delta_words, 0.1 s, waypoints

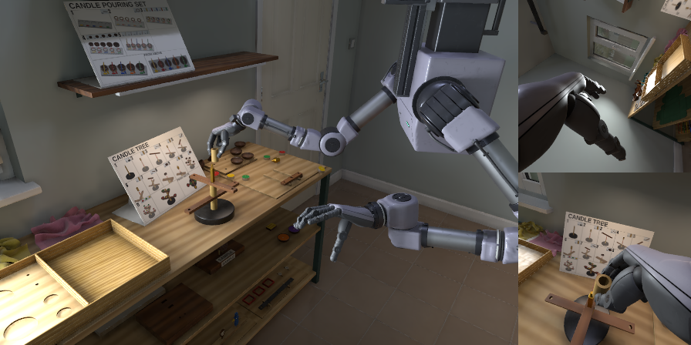R -164 582 1350, -26 91 -33, -80 0 61, 20, tips 14 28 124, 22 64 125, 5 63 125, -12 42 57, -28 40 52. L 145 542 736, -66 61 -43, 74 62 -25, 96, tips 15 12 123, 26 -105 124, 5 -106 125, -16 -106 122, -40 -102 103. Base. Camera 851, 1 44 90, 100 -1 0

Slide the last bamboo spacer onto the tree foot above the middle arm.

R left 7 down 5 near 8 cw 1 close 15t502506499i500495499m500498499r500499500l500500500 L up 1t500500500i500500500m500500500 B500500500
